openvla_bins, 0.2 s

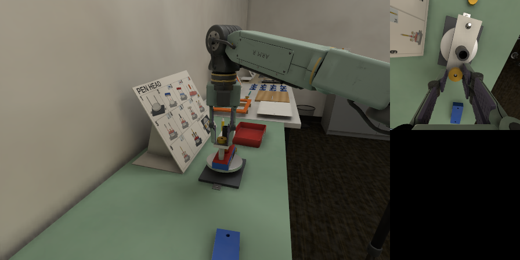R 74 17 598, 2 93 38, 99 2 -10, 31. Camera 1186, -2 -92 -38

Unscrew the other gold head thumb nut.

129 128 128 130 212 163 66
